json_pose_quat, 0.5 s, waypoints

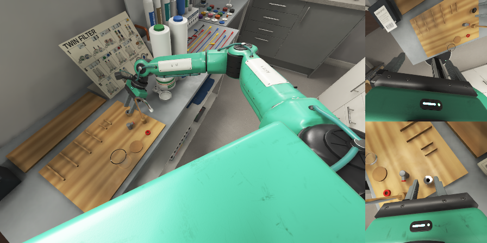R 609 22 62, -14 61 -78, 97 23 0, 41. L 403 300 384, 0 0 -100, 0 -100 0, 110. Base. Head -25 57. Camera 119 -29 585, 49 -24 -84, -43 -90 0
{"right": {"position": [0.609, 0.022, 0.062], "rotation": [0.262, -0.586, -0.738, -0.208], "gripper": 0.041}, "left": {"position": [0.403, 0.300, 0.384], "rotation": [0.001, 1.000, 0.001, -0.001], "gripper": 0.110}, "base": [0.000, 0.000, 0.000], "head": [-0.444, 0.989]}

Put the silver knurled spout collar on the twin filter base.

{"right": {"position": [0.612, 0.027, 0.029]}, "head": [-0.443, 0.988]}
